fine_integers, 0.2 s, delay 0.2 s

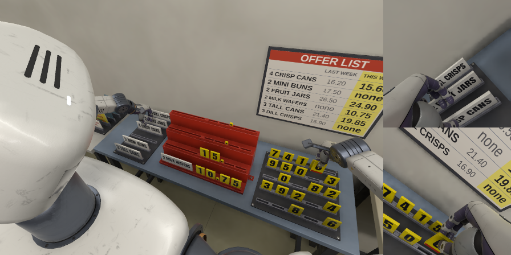R 637 -398 927, 4 0 -100, 100 -1 4, 3, tips 15 38 124, 23 56 126, 6 55 126, -10 41 60, -21 40 54. L 631 414 887, 4 0 -100, -100 1 -4, 26, tips 15 -27 124, 24 -68 125, 6 -68 125, -10 -40 66, -21 -39 60. Base. Camera 25 -206 1571, 64 37 -67, 44 -90 -8
63736,-39810,92711,22054,21941,482,252,1482,3799,12438,2338,5566,12572,638,5536,12552,-966,4104,5961,-2116,4038,5405,63088,41388,88735,-21904,22117,-386,2612,1457,-2652,12449,2405,-6755,12539,580,-6773,12528,-960,-3999,6585,-2130,-3861,5968,0,0,0

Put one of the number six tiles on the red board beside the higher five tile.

60411,-31819,94446,22056,21972,465,0,1588,4493,12207,2315,5311,12487,577,5279,12386,-977,4126,5942,-2076,4034,5392,63098,41396,88718,-21904,22116,-378,2620,1456,-2608,12443,2367,-6846,12545,576,-6812,12528,-964,-4021,6533,-2111,-3855,5973,0,-3,0
